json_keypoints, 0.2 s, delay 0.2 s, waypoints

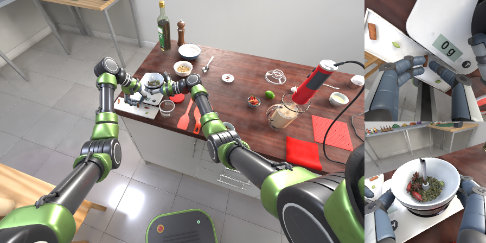R 788 36 59, 71 61 -35, 65 -76 0, 99, tips 0 -57 145, 12 59 147, -12 58 146. L 696 137 31, 0 0 -100, 7 -100 0, 7, tips 0 16 143, 12 -8 138, -12 -8 138. Base. Head -9 56. Camera 107 -10 696, 55 -8 -83, -15 -99 0
{"right": {"points": [702.3, -37.2, 101.2, 749.0, 81.0, 58.9, 826.5, -9.2, 59.4], "thumb": [0.0, -57.4, 145.4], "index": [11.5, 58.7, 146.5], "middle": [-11.5, 58.4, 146.5]}, "left": {"points": [695.9, 137.6, 151.5, 697.0, 124.1, 31.5, 695.1, 150.8, 31.5], "thumb": [0.0, 15.6, 143.2], "index": [11.5, -8.0, 138.2], "middle": [-11.5, -8.2, 138.3]}, "base": [0.0, 0.0, 0.000], "head": [-0.149, 0.979]}

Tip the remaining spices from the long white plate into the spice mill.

{"right": {"points": [701.9, -37.2, 100.4, 753.9, 75.5, 58.9, 821.5, -3.9, 59.0], "thumb": [0.0, -29.3, 145.4], "index": [11.5, 35.8, 147.5], "middle": [-11.5, 32.5, 147.4]}, "left": {"points": [696.1, 137.6, 150.8, 697.2, 122.1, 30.8, 695.1, 152.9, 30.7], "thumb": [0.0, 18.7, 145.2], "index": [11.5, -10.0, 140.2], "middle": [-11.5, -9.7, 139.8]}, "base": [0.9, 0.1, 0.000]}
